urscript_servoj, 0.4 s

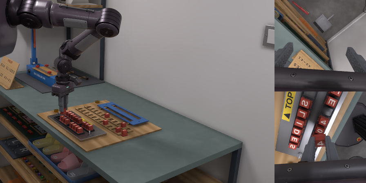R joints 43 89 -89 136 -55 -32 54, 212 -298 94, 0 0 -100, -96 29 0, 19. L joints -28 130 31 111 -72 30 136, 443 320 364, 0 0 -100, 0 100 0, 110. Torso joints 885. Base. Camera -1256 -801 683, 95 10 -31, 13 -99 5
servoj([0.7429, 1.5498, -1.5478, 2.3755, -0.9550, -0.5646, 0.9374]) # right
rq_move(211) # right
servoj([-0.4928, 2.2711, 0.5326, 1.9422, -1.2557, 0.5276, 2.3822]) # left
rq_move(0) # left
set_torso([0.885])
set_base([0.000, 0.000, 0.0000])

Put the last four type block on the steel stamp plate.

servoj([0.7846, 1.3703, -1.5293, 2.2915, -1.0686, -0.5792, 1.5199]) # right
rq_move(255) # right
servoj([-0.4889, 2.2687, 0.5324, 1.9460, -1.2578, 0.5275, 2.3830]) # left
set_base([0.000, 0.000, -0.0001])
